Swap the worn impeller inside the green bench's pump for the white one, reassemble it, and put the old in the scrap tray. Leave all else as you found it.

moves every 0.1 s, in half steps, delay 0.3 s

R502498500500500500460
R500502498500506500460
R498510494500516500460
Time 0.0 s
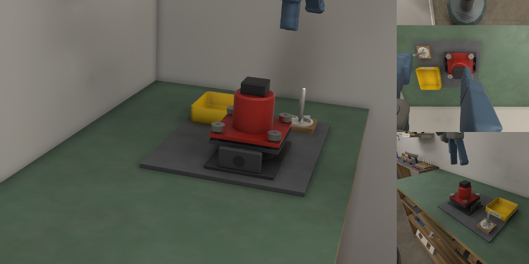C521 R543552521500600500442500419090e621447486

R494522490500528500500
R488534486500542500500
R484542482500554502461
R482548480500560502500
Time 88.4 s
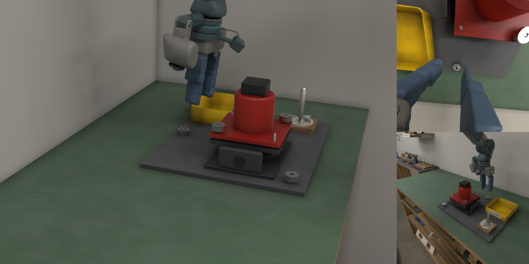C521 R500599551488599505447498415042e581486510

R482488508514556510500
R482490508514556510500
R484494506516556508500
R486498506520556508500
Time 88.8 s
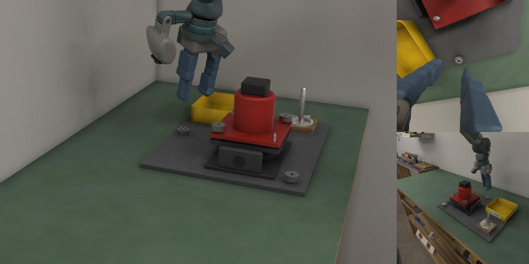C521 R495597553484597518417496444042e580485507

R488508504528552506500
R494520500534548505500
R498530496540544503500
R500536496544540499500
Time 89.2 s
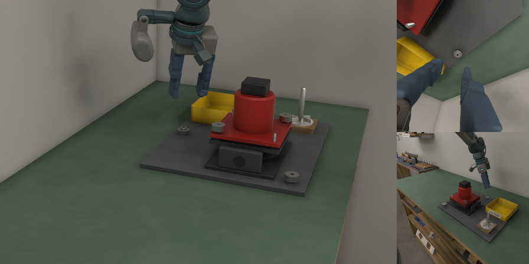C521 R491596555489593535402495481042e576488502

R500538494542536495500
R500534494538530495500
R502524496528522494500
R504516498520514496500
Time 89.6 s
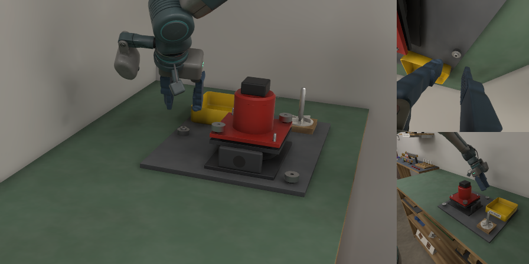C521 R490602554504580560401495513042e567501494

R506506500510508498500
hold
hold
hold
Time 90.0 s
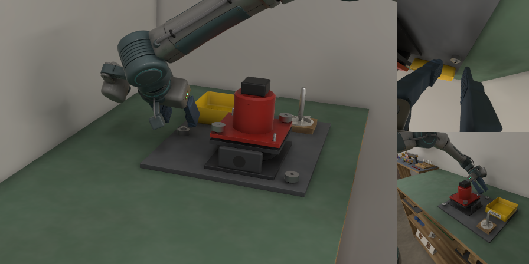C521 R489608553518565574404495529042e559520489

R508506512500500500496
R514514526
R517520536
R517520534
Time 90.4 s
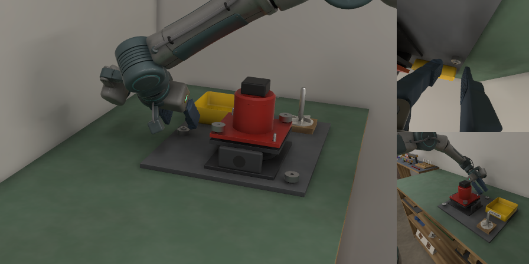C521 R489609553520564574405495530042e559521489

R514518524
R510514514
R508508506
R510502502
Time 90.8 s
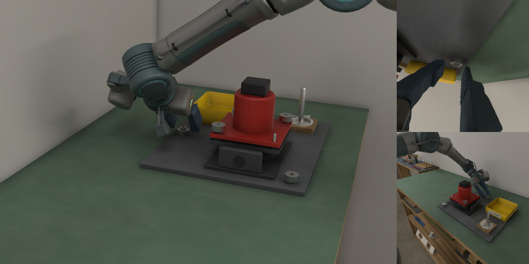C521 R492614560520564574405495530038e559523493

hold
hold
hold
R504498498500500500462
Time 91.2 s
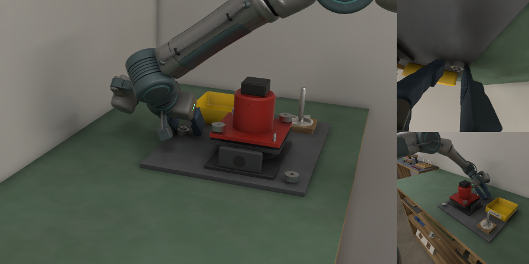C521 R493616561520564574405495530038e560524494

hold
R504496500
hold
hold
hold
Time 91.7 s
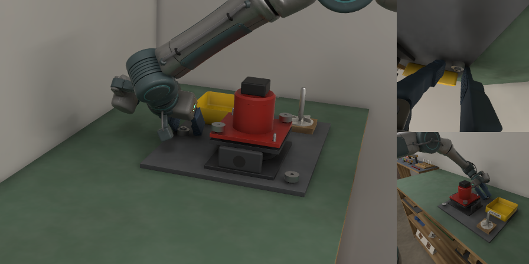C521 R493616561520564574405495530031e560524494

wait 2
R504482500
R504468500500500502500
R504462500492500504500
R504468500484500506500
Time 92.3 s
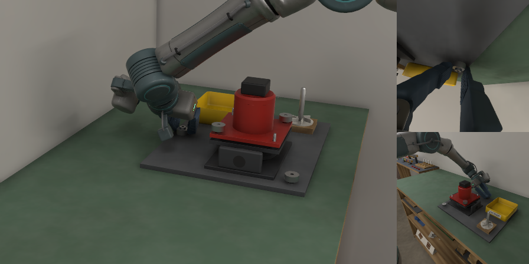C521 R493616561520564574405495530023e560524494

R508482500472500510500
R510494496460500515500
R510498496454500517500
R508500496452500517500
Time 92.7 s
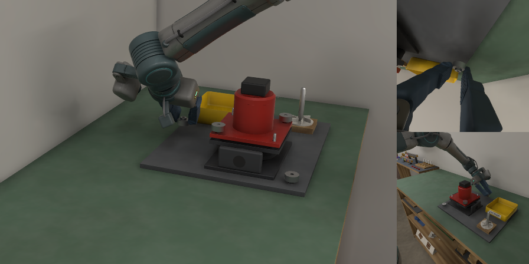C521 R494610561518568571405494530023e562516495

R508502496452500517500
R508502496452500519500
R508500494452500519500
R508500494452500519500
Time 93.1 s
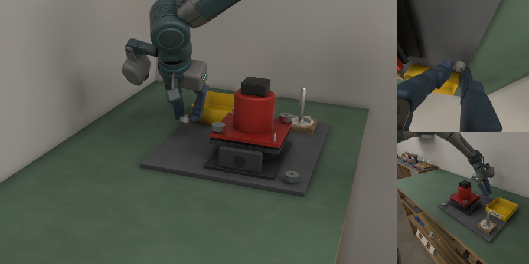C521 R495610560509588547406493532023e567505502

R508502494454500517500
R508502494454498517500
R506502492452498519500
R506500492452500519500
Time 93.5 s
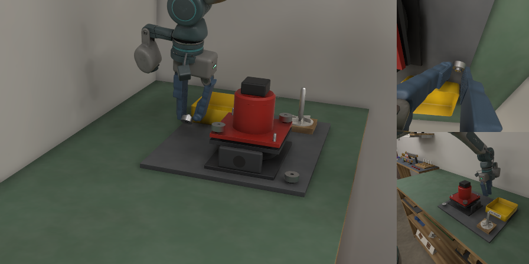C521 R496610559496599514407491535023e574500512

R508502490452500517500
R506502490456500517500
R506512494468500514500
R504520496482500508500
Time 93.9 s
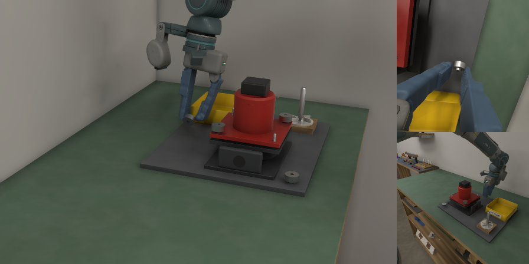C521 R497611558483597481408492538023e578504523

R502522494492500504500
R502520496
R502510498500500500500
hold
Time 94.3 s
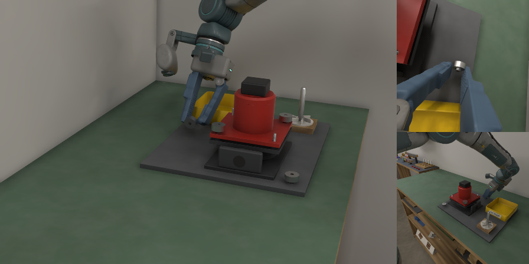C521 R498614557475588459409492540023e580512531

hold
R504498498
hold
R502498498
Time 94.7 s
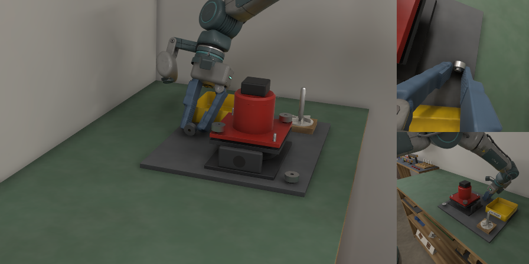C521 R498617557474587458409492540023e580514532

R502498498500500500517
R502500498
hold
hold
R502496498
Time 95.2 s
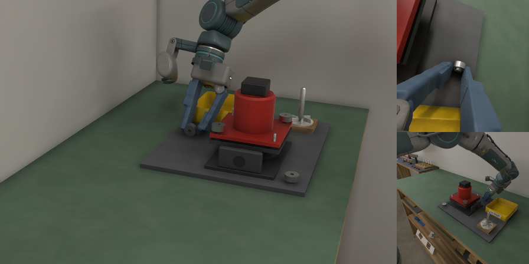C521 R498617557474587458409492540023e580514532

R498494500
R496490502
R498478500
R500466498502500500500
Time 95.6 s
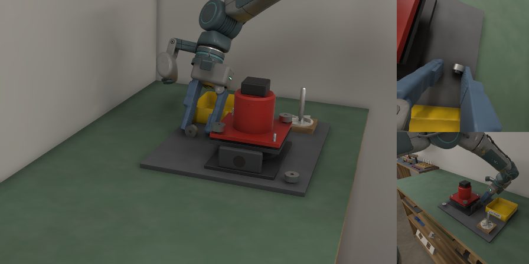C521 R498617557474587458409492540040e580515532

R502462498510500496500
R502472496520500490500
R500484494536500487500
R500492494546500483500
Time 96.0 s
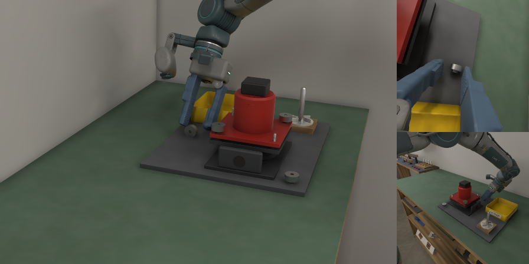C521 R497614557474587459409492540040e580513531

R502494494552500481500
R502494496552500479500
R500494496552500479500
R500496496554500481500
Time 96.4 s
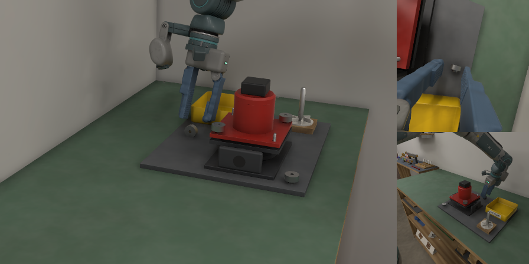C521 R497610557483596480408492538040e578503523

R500496494554500481500
R500494494554500479500
R500494494554500479500
R500494494554500481500
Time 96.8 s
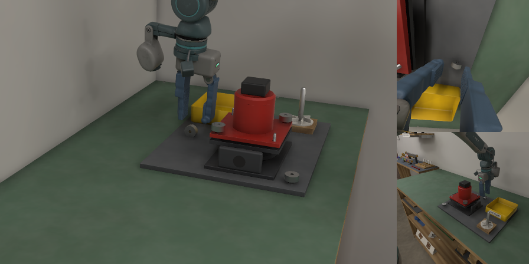C521 R497609556497599517407492535040e574498510

R500494494552500481500
R500496494548500483500
R500496496538500487500
R502496496526500492500
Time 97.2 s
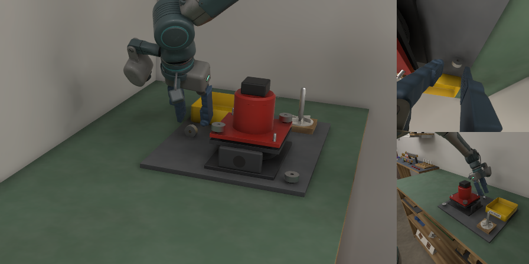C521 R496609555511584552405493531040e567503497

R504496498512500496500
hold
hold
hold
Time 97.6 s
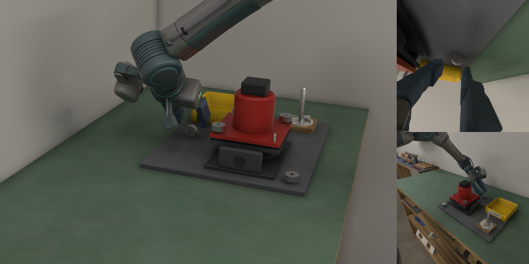C521 R495608553518566573405494529040e561512490

R506508506502502500500
R508518512502504500500
R508526516500504500500
R508526516
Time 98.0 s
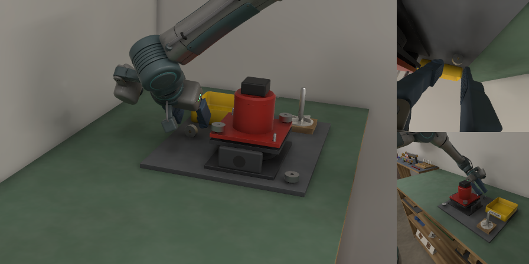C521 R495608553519564574405494529040e561513489

R508520512500502500500
R508512508
R508504502
R510502500
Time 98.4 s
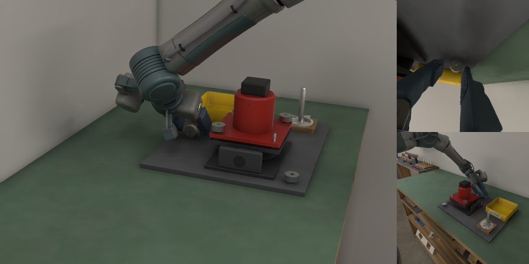C521 R496614557521564574405494532040e560518491

R508498498
hold
hold
R502496500500500500460
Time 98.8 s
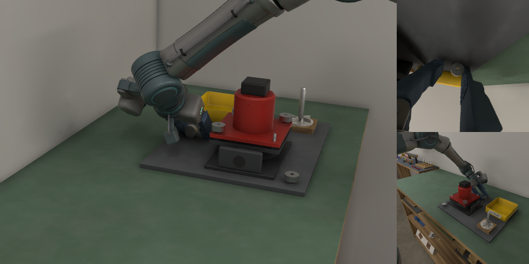C521 R498616557521564574405494532040e560519492

hold
hold
hold
hold
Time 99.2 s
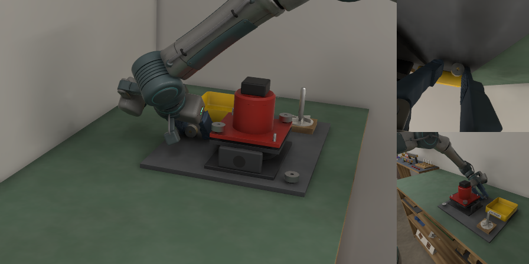C521 R498616557521564574405494532040e560519492

hold
hold
hold
R504484500
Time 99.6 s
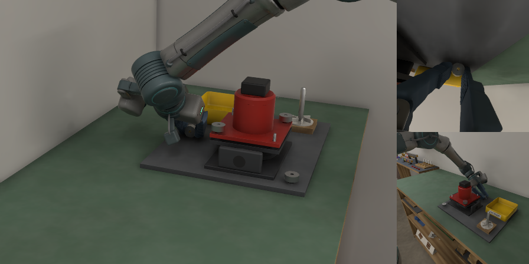C521 R498616557521564574405495532023e560519492

R504470500496500502500
R504468500486500506500
R504478502476500510500
R504490504466500513500
R506496502458500517500
R504498500456500519500
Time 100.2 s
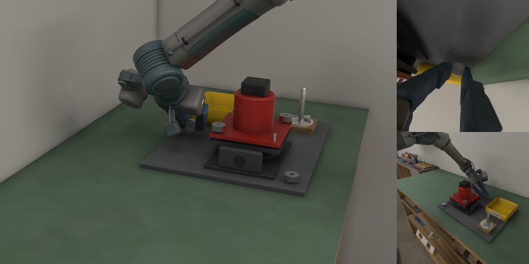C521 R498612557520567571405494532023e562514492

R504498500454500519500
R504500500454500517500
R504500500454500519500
R504500500454500519500
